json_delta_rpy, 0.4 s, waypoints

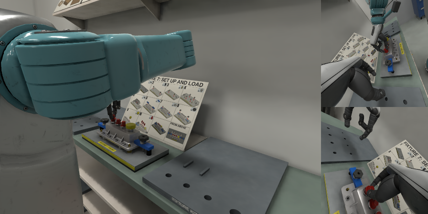R 464 85 118, -1 1 -100, 95 31 0, 3, tips 16 34 124, 16 58 125, 6 45 63. L 492 273 174, 0 -1 -100, -40 92 0, 30, tips 15 -16 124, 15 -78 125, 7 -44 74. Base. Camera -76 -456 355, 84 49 -25, 51 -86 4

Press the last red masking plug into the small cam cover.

{"right": {"position": {"x": 0.4, "y": 0.2, "z": -9.7}, "grip": 0.00, "thumb": {"thumb_x": 2.0, "thumb_y": 11.3, "thumb_z": -3.2}, "index": {"index_x": 1.8, "index_y": -11.8, "index_z": -4.1}, "middle": {"middle_x": 0.0, "middle_y": 0.0, "middle_z": -0.1}}, "left": {"position": {"x": 0.0, "y": -0.1, "z": 0.0}, "thumb": {"thumb_x": 0.5, "thumb_y": -0.1, "thumb_z": 0.0}, "index": {"index_x": -0.7, "index_y": 0.3, "index_z": -0.3}, "middle": {"middle_x": 0.0, "middle_y": 0.3, "middle_z": -0.4}}, "base": {"forward": 0.0, "left": 0.1, "turn_left": 0.0}}
